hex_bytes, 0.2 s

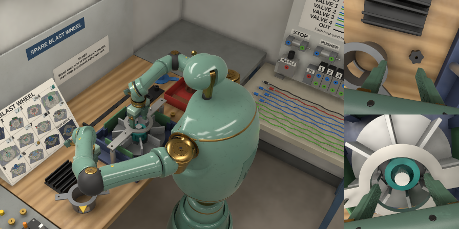R -89 1325 1344, 0 100 1, 57 -1 82, 79. L -278 1347 1070, -1 100 1, 57 -1 82, 54. Base. Camera 1438, 3 69 73, 100 -5 0

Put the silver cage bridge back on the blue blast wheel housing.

8008008008008008002F2800800800800800800830800800800
